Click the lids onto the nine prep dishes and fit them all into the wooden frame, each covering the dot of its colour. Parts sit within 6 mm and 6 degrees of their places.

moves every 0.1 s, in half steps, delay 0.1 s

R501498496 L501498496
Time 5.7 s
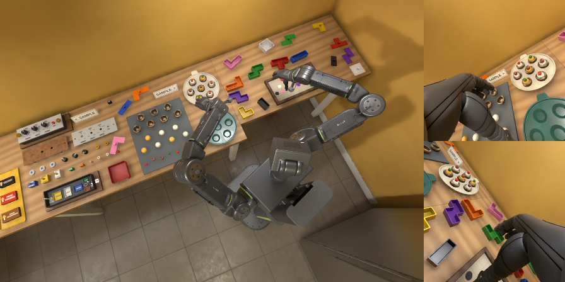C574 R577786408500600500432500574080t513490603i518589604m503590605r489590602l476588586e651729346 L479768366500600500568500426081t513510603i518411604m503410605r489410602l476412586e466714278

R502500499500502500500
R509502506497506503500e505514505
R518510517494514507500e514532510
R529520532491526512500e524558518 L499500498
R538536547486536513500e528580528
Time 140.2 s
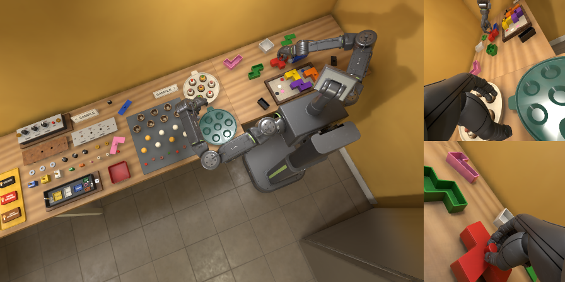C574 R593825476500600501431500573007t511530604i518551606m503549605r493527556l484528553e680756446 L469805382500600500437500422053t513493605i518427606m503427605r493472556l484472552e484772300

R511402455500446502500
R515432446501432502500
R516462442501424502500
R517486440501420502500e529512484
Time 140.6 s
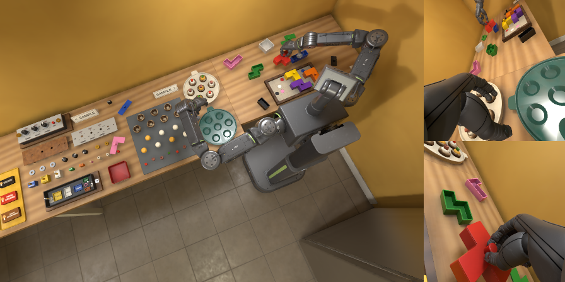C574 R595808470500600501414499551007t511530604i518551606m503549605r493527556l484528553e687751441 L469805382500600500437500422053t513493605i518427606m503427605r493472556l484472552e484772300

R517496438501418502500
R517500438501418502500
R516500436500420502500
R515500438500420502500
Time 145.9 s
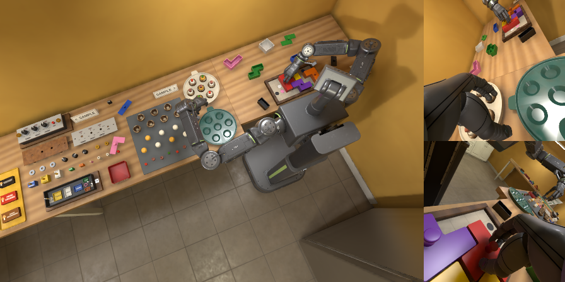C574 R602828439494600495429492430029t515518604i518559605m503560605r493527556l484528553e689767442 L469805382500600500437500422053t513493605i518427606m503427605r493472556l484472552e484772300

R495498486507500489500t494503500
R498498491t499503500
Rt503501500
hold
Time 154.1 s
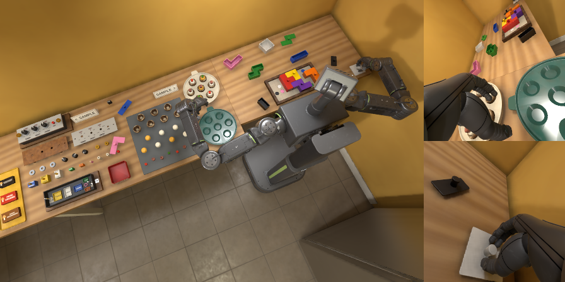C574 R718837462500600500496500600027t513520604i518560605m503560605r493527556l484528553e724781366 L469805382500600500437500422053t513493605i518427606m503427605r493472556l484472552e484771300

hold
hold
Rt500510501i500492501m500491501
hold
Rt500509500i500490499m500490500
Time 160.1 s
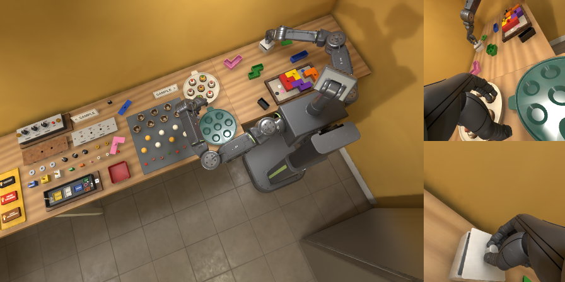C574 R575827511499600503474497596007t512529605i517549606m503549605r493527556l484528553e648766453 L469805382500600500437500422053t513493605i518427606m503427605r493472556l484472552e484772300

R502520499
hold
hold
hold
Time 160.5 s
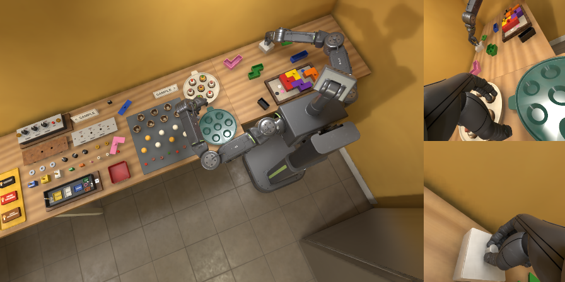C574 R575830511499600503475497597007t512529605i517549606m503549605r493527556l484528553e647767453 L469805382500600500437500422053t513493605i518427606m503427605r493472556l484472552e484772300

hold
R502508499
R502516499
R502524499
R502530499t501501500i501500500m500501500
R502530500
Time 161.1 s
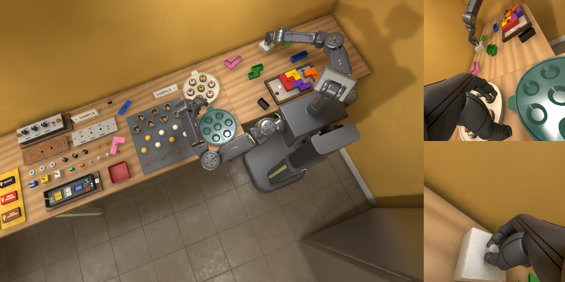C574 R574830511499600503475497597007t512529605i517549606m503549605r493527556l484528553e647768453 L469805381500600500437500422053t513493605i518427606m503427605r493472556l484472552e484772300

Rt502501500i501499499
Rt503500500i500497498m501498499
Rt504499501i499496498m501496499
R501514502i498494498m501495499
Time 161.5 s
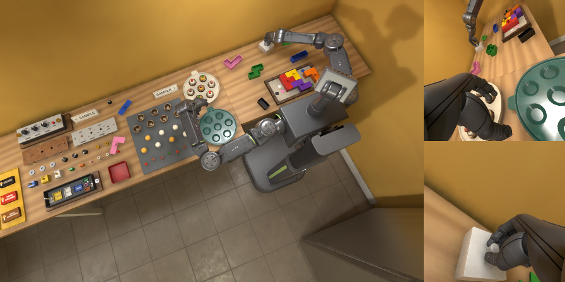C574 R575831510499600503475497597007t512530604i519550605m504550605r493527556l484528553e646769453 L469805381500600501437500422053t513493605i518427606m503427605r493472556l484472552e484772300

R501502502
R502500500
R502500499t500501500i501499500m499500499
Ri501499501
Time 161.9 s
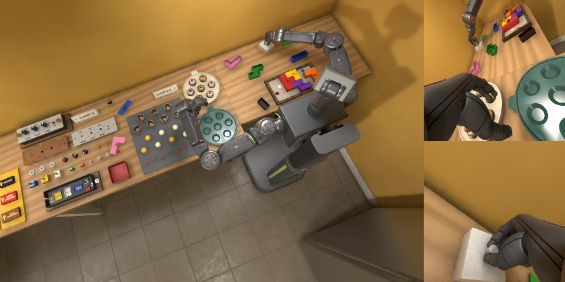C574 R574831511499600502475498597008t513528605i517549605m504548605r493527556l484528553e646768453 L469805382500600500437500422053t513493605i518427606m503427605r493472556l484472552e484772300

Rt500505499i502499501m498501499
Rt501506499
Rt500496500i501506501m499507500
Rt500484499i499508500m501509499
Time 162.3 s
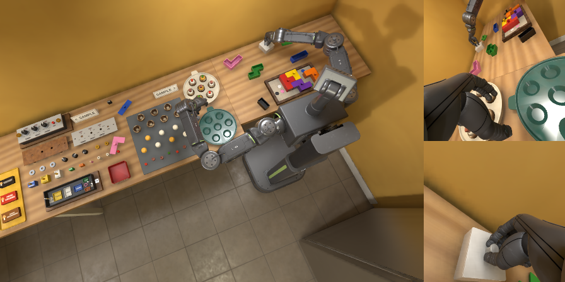C574 R574831511499600503475497597008t512530605i519550606m502550605r493527556l484528553e647768453 L469805382500600500437500422053t513493605i518427606m503427605r493472556l484472552e484772300

Rt502483498i497508500m501509499
Rt503485498i497508499m501506500
Rt502491499i497508499m500502501
Rt499498501i499508499
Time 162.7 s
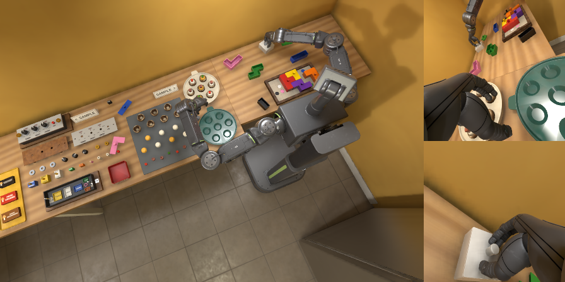C574 R574831511499600503475497597033t514513603i517558606m503560604r493527556l484528553e647768453 L469805382500600500437500422053t513493605i518427606m503427605r493472556l484472552e484772300

Rt498504502i501504500
Rt498507501i502498500
Rt497513501i502496501
Rt497517499i501496500
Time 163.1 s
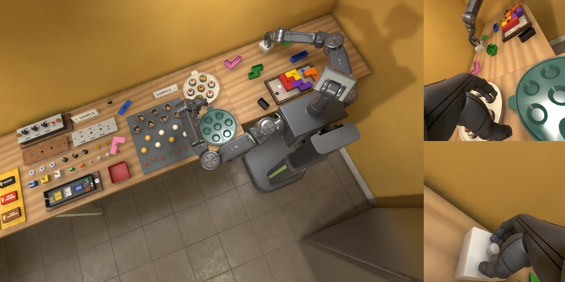C574 R574831511499600503475497597033t513515605i517562605m503560605r493527556l484528553e647768453 L469805382500600500437500422053t513493605i518427606m503427605r493472556l484472552e484772300

Rt497517499
hold
Rt501501499i500499500
Rt504488500
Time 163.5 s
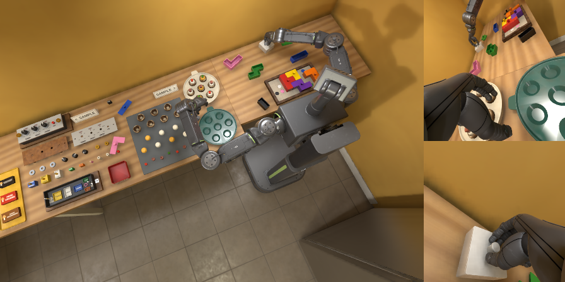C574 R574831511499600503475497597015t510531604i518559605m503560605r493527556l484528553e647768453 L469805382500600500437500422053t513493605i518427606m503427605r493472556l484472552e484772300

Rt507481499
R503496503498500500500t509482499
R502492507494500499500t508486499
Rt499493501
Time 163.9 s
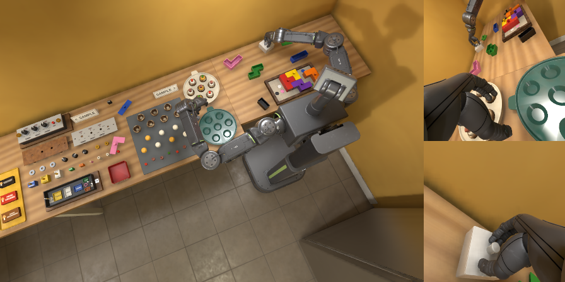C574 R575831511499600502475498597032t518514603i518559606m503560605r493527556l484528553e647768453 L469805382500600500437500422053t513493605i518427606m503427605r493472556l484472552e484772300

Rt494504501i500501500
Rt493508501
Rt496509501
Rm501500500
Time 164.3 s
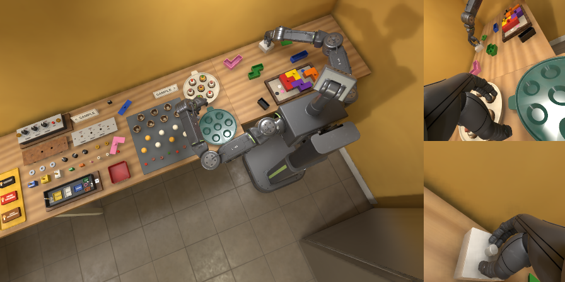C574 R574830512500600500475500597031t513516604i518560606m503560605r493527556l484528553e646768453 L469805382500600500437500422053t513493605i518427606m503427605r493472556l484472552e484772300

Rt500504500i500494499m501494500
Rt500511500i500491500m500491501
Rm500490500
Ri500494500
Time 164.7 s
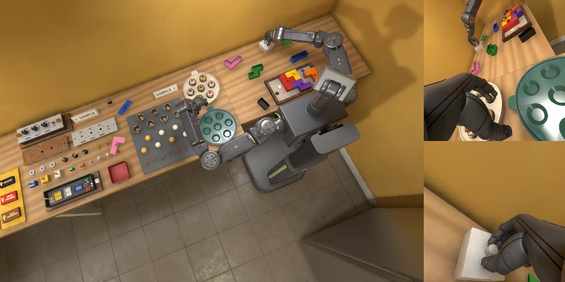C574 R574830512500600500475500597017t513524605i518554606m503554606r493527556l484528553e646768453 L469805382500600500437500422053t513493605i518427606m503427605r493472556l484472552e484772300

hold
Rt500503500
Rt500504499i499497500m500498500
Rt499506498i499495499m500497499
Rt499507497i499494498m500496499
Rt499507497i500493498m500496499
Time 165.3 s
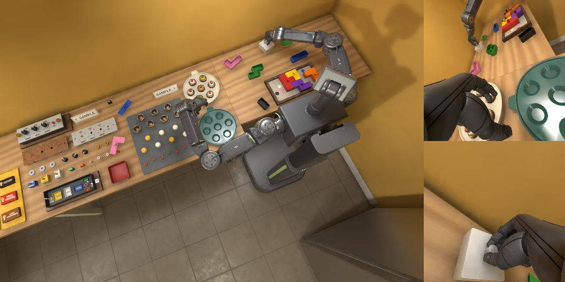C574 R574830512500600500475500597008t512529605i517550606m503549606r493527556l484528553e646768453 L469805382500600500437500422053t513493605i518427606m503427605r493472556l484472552e484772300

Rt500508497i500494498m500496499
Rt501510497i500494497
hold
hold
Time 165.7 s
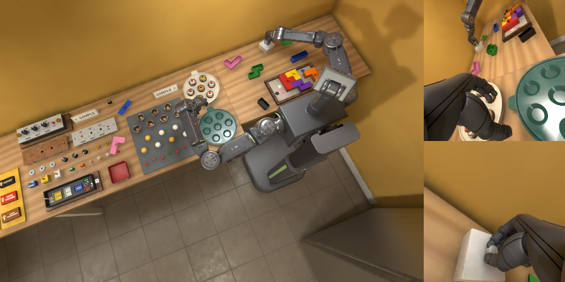C574 R575830512500600500475500597007t512528604i518548605m503548606r493527556l484528553e646768453 L469805382500600500437500422053t513493605i518427606m503427605r493472556l484472552e484772300

R502480499
R503458497500498500500
R506422483500490500500e521454499
R507396463500482500500
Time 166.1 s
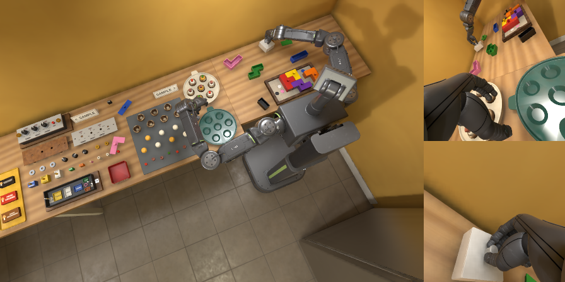C574 R575826512500600500475500597007t512529604i518548605m503549606r493527556l484528553e646767453 L469805382500600500437500422053t513493605i518427606m503427605r493472556l484472552e484772300

R513392433502466500500
R515406407502454500500
R519438381502440500500
R521466365500432500500e591482481
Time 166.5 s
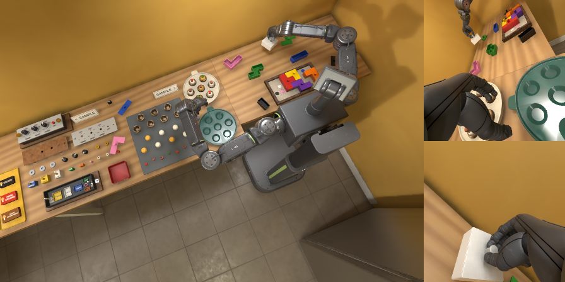C574 R576809500500600502456498590007t512529604i518548605m503549606r493527556l484528553e656757452 L469805382500600500437500422053t513493605i518427606m503427605r493472556l484472552e484772300

R524488355500428500500e585492480
R525496352500428500500e578496478
R523500351502426500500e569502478
R523500351501426502500e561506478
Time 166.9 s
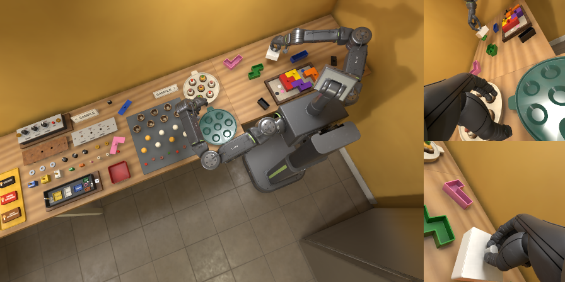C574 R580807476499600503423497564007t512529604i518548605m503549606r493527556l484528553e671755449 L469805382500600500437500422053t513493605i518427606m503427605r493472556l484472552e484771300

R522500353500426502500e552506480
R524500355500428502500e544506482
R522506369500434502500e532506485
R518514387500442502500
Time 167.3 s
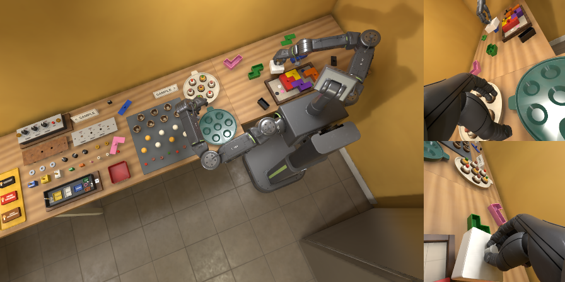C574 R583807451497600504404496526007t512529604i518548605m503549606r493527556l484528553e681756445 L469805382500600500437500422053t513493605i518427606m503427605r493472556l484472552e484771300

R512524417498456501500
R508528442498470500500
R506522468
hold
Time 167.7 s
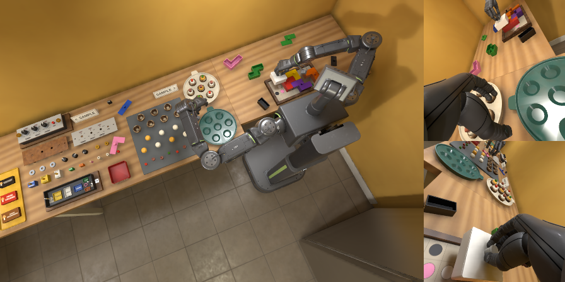C574 R585811438496600503400496502007t512529604i518548605m503549606r493527556l484528553e684758444 L469805382500600500437500422053t513493605i518427606m503427605r493472556l484472552e484772300

hold
hold
hold
hold
hold
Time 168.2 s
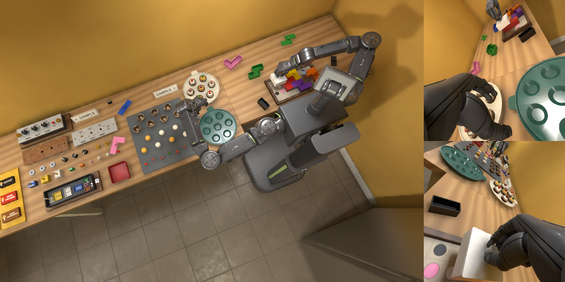C574 R585812437496600503400496500007t512529604i518548605m503549606r493527556l484528553e683758444 L469805382500600500437500422053t513493605i518427606m503427605r493472556l484472552e484772300

R502500499
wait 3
R500520494506496501500
R498540491512494503500
R498548491
R501542494
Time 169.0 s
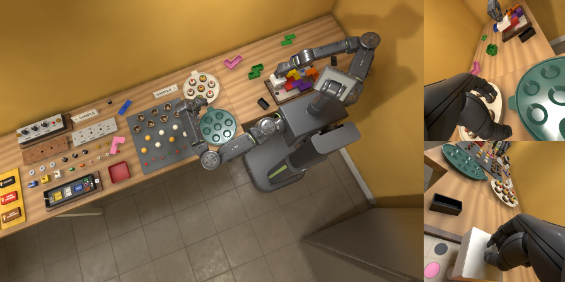C574 R585815436495600505400495499007t512529604i518548605m503549606r493527556l484528553e683760445 L469805382500600500437500422053t513493605i518427606m503427605r493472556l484472552e484772300

R505536497
R509534498
R508532500
R506528500
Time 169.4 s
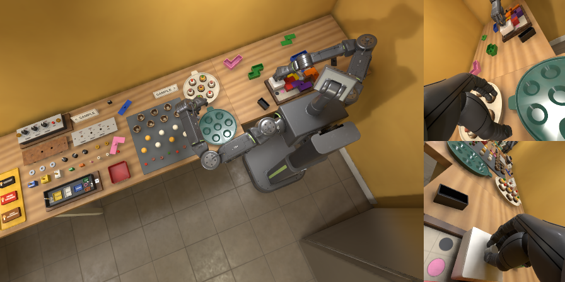C574 R585822436495600507400495497007t512529604i518548605m503549606r493527556l484528553e682764445 L469805382500600500437500422053t513493605i518427606m503427605r493472556l484472552e484772300

R502524500
R500518500
hold
hold
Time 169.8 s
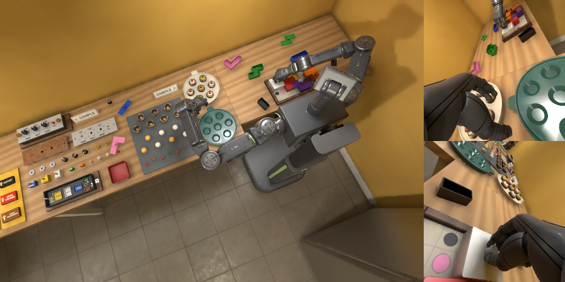C574 R585827436495600507400495498007t512529604i518548605m503549606r493527556l484528553e682767446 L469805382500600500437500422053t513493605i518427606m503427605r493472556l484472552e484772300

hold
R502500500t501493500i500506500m500507500
Rt502484500i499508500m500508499
Rt503482498i499508499m500508498
Rt501488499i499508499m500509499
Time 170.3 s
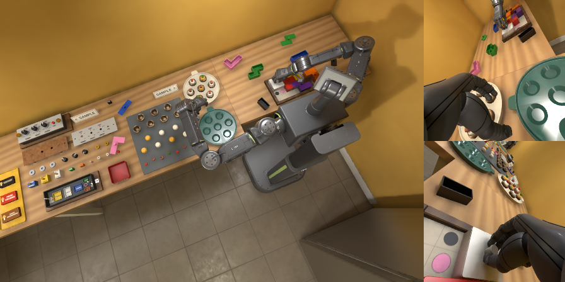C574 R585827436495600507400495498016t513524604i518552604m503553605r493527556l484528553e682767446 L469805382500600500437500422053t513493605i518427606m503427605r493472556l484472552e484772300

Rt499500500i500506500m500505500
Rt498505501i501504501
Rt499506501i501501501
hold
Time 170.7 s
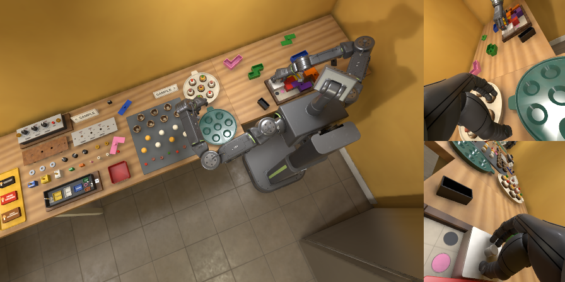C574 R585827436495600507400495497032t513515604i517560604m503561605r493527556l484528553e682767446 L469805382500600500437500422053t513493605i518427606m503427605r493472556l484472552e484772300

Ri500499501
Rt500501500
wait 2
R502482499
R502464500e500474498
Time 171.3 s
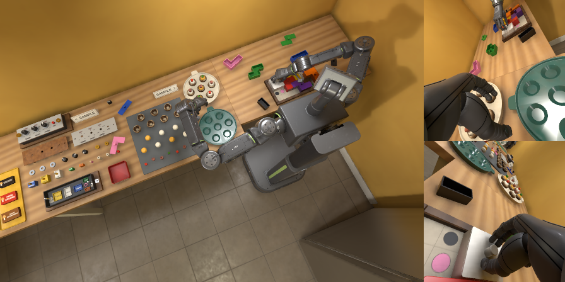C574 R585827436495600507400495497028t513519604i518560606m503561605r493527556l484528553e682767446 L469805382500600500437500422053t513493605i518427606m503427605r493472556l484472552e484772300

R505442512500502502500e512462493
R511436530500504500500
R519450554500510500500
R528472579498514500500
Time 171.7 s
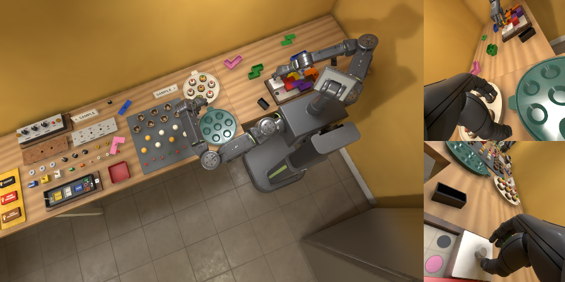C574 R585820438494600507400494498028t513519604i518560606m503561605r493527556l484528553e684762445 L469805382500600500437500422053t513493605i518427606m503427605r493472556l484472552e484772300

R536490604498518500500
R542496622498522500500
R546500631499528498500
R546500631497532497500e507502496
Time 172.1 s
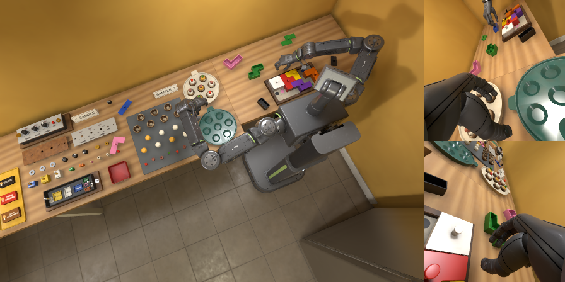C574 R591816454495600506400495508028t513519604i518560606m503561605r493527556l484528553e689761442 L469805382500600500437500422053t513493605i518427606m503427605r493472556l484472552e484772300

R545500633497536497500e500498500
R545498633496538499500e493498504
R545498633496538499500e485500509
R547500633496538499500e478502513
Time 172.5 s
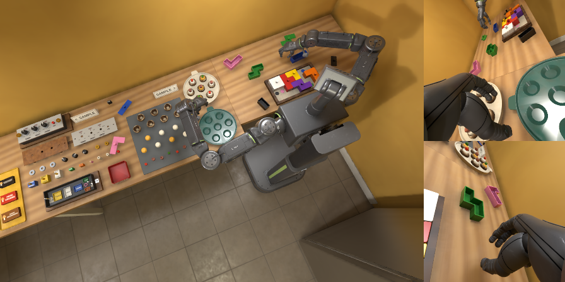C574 R598816477498600504404497528028t513519604i518560606m503561605r493527556l484528553e689761441 L469805382500600500437500422053t513493605i518427606m503427605r493472556l484472552e484772300

R545500633497536497500
R545502633499534498500
R544508630499530498500
R543520624500526500500
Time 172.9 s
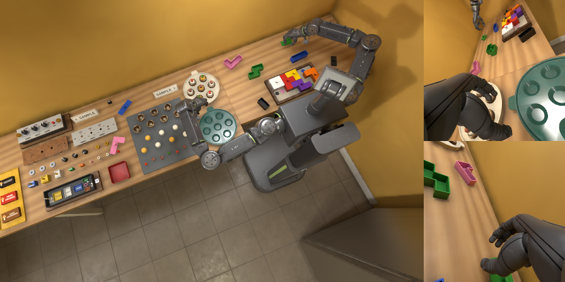C574 R606816500499600501412499547028t513519604i518560606m503561605r493527556l484528553e685762444 L469805382500600500437500422053t513493605i518427606m503427605r493472556l484472552e484772300

R538540606500520500500
R528558585500516500500
R519558556
R510546533502506499500
